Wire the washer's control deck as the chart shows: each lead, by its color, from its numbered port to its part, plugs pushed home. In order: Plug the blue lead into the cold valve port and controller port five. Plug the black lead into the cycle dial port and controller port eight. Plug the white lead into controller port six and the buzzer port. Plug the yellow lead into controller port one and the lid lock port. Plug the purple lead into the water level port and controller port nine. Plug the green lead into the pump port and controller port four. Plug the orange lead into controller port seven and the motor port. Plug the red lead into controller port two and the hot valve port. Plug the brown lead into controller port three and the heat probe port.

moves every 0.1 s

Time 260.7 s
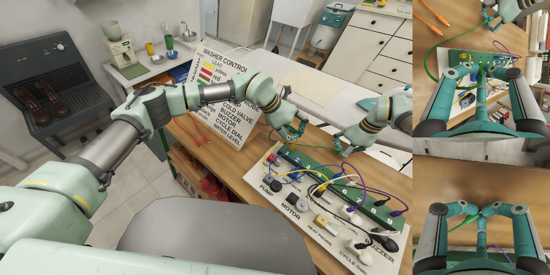C551 R638645344500600500532500405009t500485631i508505630m489508631e626570276 L573608338572569490568427492006t500513646i511494645m492496645e463570326

R488458497501500502500t500503499i500500501m503496498 L489496496502500502500
R475449496501500505500 L475494494503502506500
R462446495501499508500 L461491490504503509500
R448446494501499512500m502495497 L447489488505504512500
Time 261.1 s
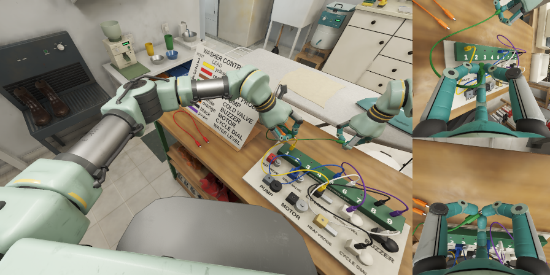C551 R630630344494600501533503406009t500485632i508505631m489508632e629563273 L565607337567574491573433488006t500513646i511494645m492496645e458567327

R439447494501498514500t500504498i499499500m503494497 L439487486506505514500
R435448493502499515500i499499499m504494496 L435487485506506516500
R433449493502498515500t500505497i498499499m505493495 L434486484506506517500e464465503
R433451493502499515500 L433487484506506517500
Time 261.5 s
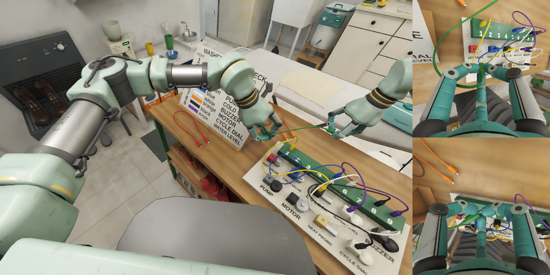C551 R608612342478598503533511406009t500485632i508505631m489507632e632557270 L544603332552585493583447479006t500513646i511494645m492496645e444555329

R432455492502498515500i499499499 L433487484506507517500
R429463492502499516500 L433487484505507517500
R425473492502498517500 L433487484505507517500
R422485492502498518500 L433487484504507517500
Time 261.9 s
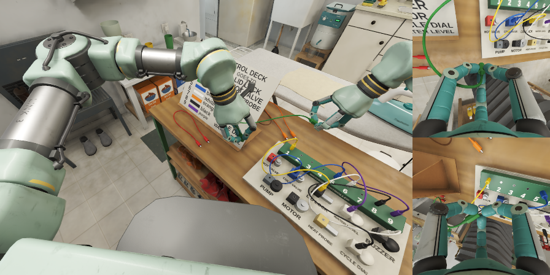C551 R584600340461592505532519407009t500485632i508505631m489507632e632557271 L521599327535594496589465470006t500513646i511494645m492496645e432543328

R419492492502498518500 L433487485504507517500t500475484i471516476m528516475
R418497491503499518500i500499500m504492495 L433487484503507518500
R418498491503499518500 L434487484503507518500
R420499491503499518500 L436488485503507517500
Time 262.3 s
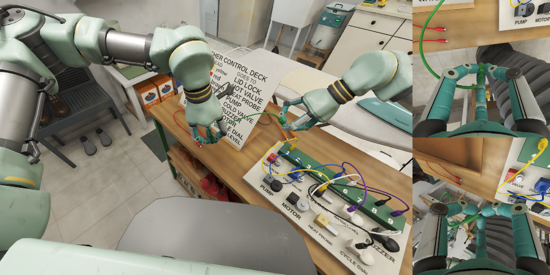C551 R557599337443582507529528408009t500485632i508504631m488507632e628564275 L499595322516599498591485462006t500513646i510493645m493495645e420532324

R425498492503498517500 L440489486503507516500
R439499493502499514500 L451491488502506513500
R456498495502499511500 L464493491501504510500
R476499497i500500501 L480495494
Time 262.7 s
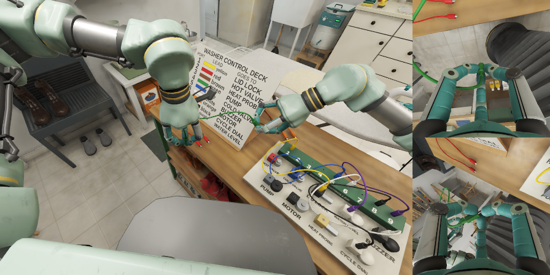C551 R537599336431572508526534410009t500485632i508504631m488507632e623573280 L483593319502600500590498456006t500513646i510493645m493495645e413524319

R489499498t500504498i502501502m503495497 L491497497500501503500
hold
Rt500504497m503495496
Rt500502498i499500498m502497498
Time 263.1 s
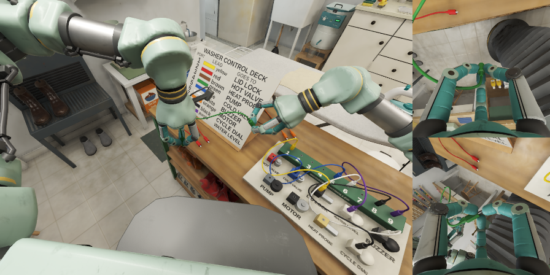C551 R535599335430571508525535410011t500485632i510505632m488507632e622575280 L481592319500600500589500455006t500513646i510493645m493495645e412523318

Rt500502499
hold
hold
R500499499 L500499499
